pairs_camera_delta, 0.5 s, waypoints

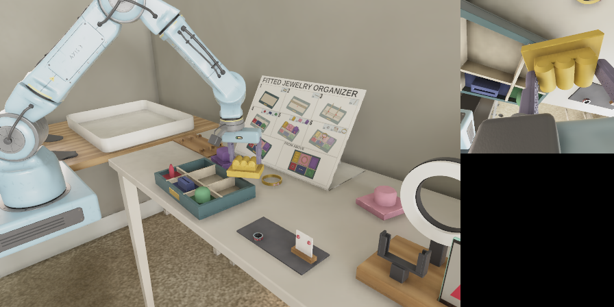R 11 13 976, 7 92 37, 95 5 -29, 65. Camera 481, -5 -93 -37

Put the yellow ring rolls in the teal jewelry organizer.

position x=-101 y=-17 z=+58 rotation rx=-2.0 ry=-33.0 rz=-13.0 grip=-10
